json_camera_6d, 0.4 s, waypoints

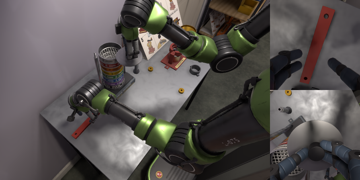R -23 -145 692, -2 57 82, 36 77 -53, 18, tips 0 -18 144, 12 17 146, -12 18 146. L -217 114 792, -2 57 82, -92 -34 21, 44, tips 0 31 146, 12 -30 147, -12 -30 147. Base. Camera 785, 2 -57 -82
{"right": {"position": [-0.023, -0.145, 0.692], "rotation": [0.931, -0.290, 0.221, 0.364, 0.769, -0.525], "gripper": 0.018, "thumb": [0.000, -0.018, 0.144], "index": [0.012, 0.017, 0.146], "middle": [-0.012, 0.018, 0.146]}, "left": {"position": [-0.217, 0.114, 0.792], "rotation": [-0.400, 0.749, -0.528, -0.916, -0.341, 0.211], "gripper": 0.044, "thumb": [0.000, 0.031, 0.146], "index": [0.012, -0.030, 0.147], "middle": [-0.012, -0.030, 0.147]}, "base": [0.000, 0.000, 0.000]}

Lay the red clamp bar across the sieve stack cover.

{"right": {"position": [-0.098, -0.183, 0.719], "rotation": [0.931, -0.287, 0.224, 0.363, 0.773, -0.520], "gripper": 0.003, "thumb": [0.000, -0.001, 0.138], "index": [0.012, 0.003, 0.141], "middle": [-0.012, 0.002, 0.140]}, "left": {"position": [-0.217, 0.114, 0.792], "rotation": [-0.400, 0.749, -0.528, -0.916, -0.341, 0.211], "gripper": 0.044, "thumb": [0.000, 0.031, 0.146], "index": [0.012, -0.030, 0.147], "middle": [-0.012, -0.030, 0.147]}, "base": [0.000, 0.000, 0.000]}
